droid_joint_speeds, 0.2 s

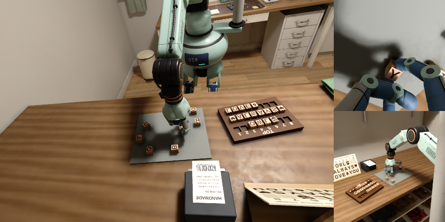R joints -5 56 62 0 55 -106, 632 56 854, 0 1 -100, -36 93 1, 29, tips 0 28 102, 17 9 147, -18 9 148. Torso joints 289. Camera 1024 230 1356, -64 -35 -68, -32 93 -17

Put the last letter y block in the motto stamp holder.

[0.00, 0.00, 0.01, 0.00, 0.00, 0.00, 0.90, 0.000, 0.000, 0.000, 0.000, 0.000, 0.000, 0.000, 0.000, 0.000, 0.000]
